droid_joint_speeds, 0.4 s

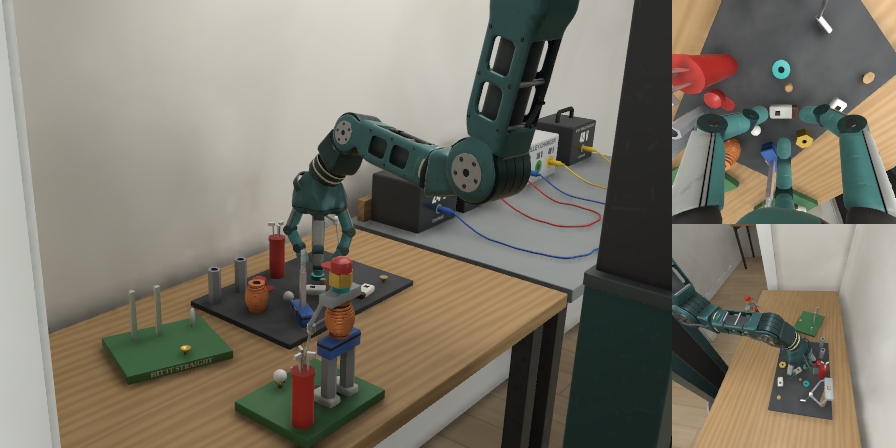R joints 10 3 93 14 -58 157, 463 -45 70, 0 0 -100, -99 -16 0, 44, tips 0 -31 152, 26 15 152, -26 15 152. Torso joints 813. Camera -384 936 606, 60 -72 -34, -77 -64 2

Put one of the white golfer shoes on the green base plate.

[0.01, 0.03, -0.38, 0.09, 0.34, -0.12, 0.72, 0.000, 0.005, 0.000, -0.006, -0.004, 0.000, 0.006, -0.004, 0.000, 0.000]
